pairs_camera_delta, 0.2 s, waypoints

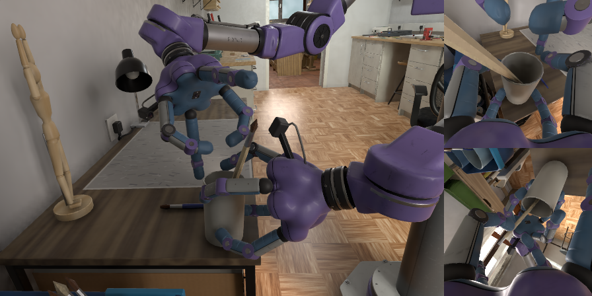R -1 0 455, 41 85 -34, 87 -25 42, 25, tips 0 -22 163, 146 0 157, 0 23 163, -146 0 158. L 8 99 499, -80 22 56, 5 -90 43, 105, tips 0 73 179, 51 0 178, 2 -52 178, -55 2 179. Camera 361, -6 -92 -39

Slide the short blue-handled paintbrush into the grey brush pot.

R: position x=-4 y=-8 z=+4 thumb thumb_x=+0 thumb_y=+0 thumb_z=+0 index index_x=-1 index_y=+0 index_z=+0 middle middle_x=+0 middle_y=-1 middle_z=-1 ring ring_x=+0 ring_y=+0 ring_z=+0 | L: position x=+0 y=+0 z=+0 grip=-3 thumb thumb_x=+0 thumb_y=+0 thumb_z=+0 index index_x=-2 index_y=+0 index_z=-1 middle middle_x=-2 middle_y=+3 middle_z=-1 ring ring_x=+6 ring_y=-2 ring_z=-1
